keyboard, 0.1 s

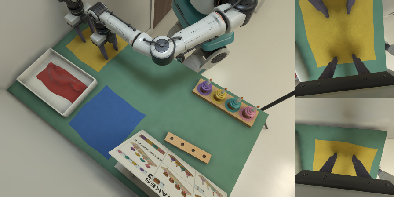R -320 796 680, 0 100 0, 64 0 77, 63. L -189 796 570, 0 100 0, 64 0 77, 62. Base. Camera 1590, 0 93 37, 100 0 0

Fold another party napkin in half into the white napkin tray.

R> f1 x3 L> f1
